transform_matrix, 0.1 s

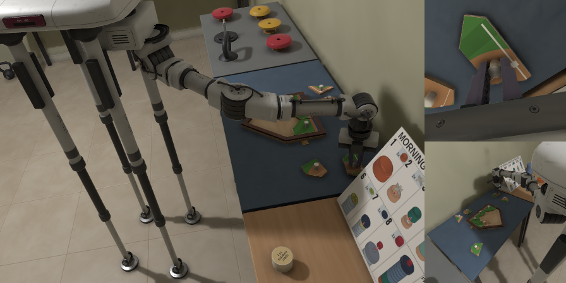R 904 -172 35, 0 0 -100, 98 -21 0, 15. Base. Camera 717 -1081 929, -22 73 -65, 97 18 -14
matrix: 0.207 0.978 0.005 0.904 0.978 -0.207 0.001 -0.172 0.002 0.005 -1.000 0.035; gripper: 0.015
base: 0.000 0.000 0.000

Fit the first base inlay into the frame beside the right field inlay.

matrix: 0.359 0.933 0.005 0.886 0.933 -0.359 0.000 -0.159 0.001 0.005 -1.000 0.063; gripper: 0.000
